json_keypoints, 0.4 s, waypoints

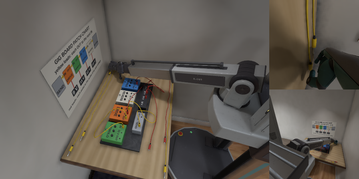R 905 -302 26, 11 -81 -57, 99 13 0, 10, tips 18 28 104, 18 68 105, 6 36 87, -8 31 78, -18 32 70. Base. Camera 348 688 902, 25 -65 -72, -94 -34 -1
{"arm": {"points": [891.9, -204.6, 94.7, 890.4, -304.3, 26.3, 919.6, -300.4, 26.4], "thumb": [17.8, 27.6, 103.6], "index": [17.6, 68.0, 105.1], "middle": [6.3, 36.2, 86.9], "ring": [-8.3, 31.0, 78.2], "little": [-18.0, 32.3, 70.3]}, "base": [0.0, 0.0, 0.000]}

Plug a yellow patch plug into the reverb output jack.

{"arm": {"points": [892.1, -205.0, 88.5, 890.2, -304.8, 20.2, 919.7, -300.9, 20.1], "thumb": [17.8, 27.5, 103.6], "index": [17.1, 68.0, 104.8], "middle": [6.1, 36.1, 86.1], "ring": [-8.3, 30.9, 77.5], "little": [-17.6, 32.8, 70.8]}, "base": [0.1, -0.2, 0.000]}
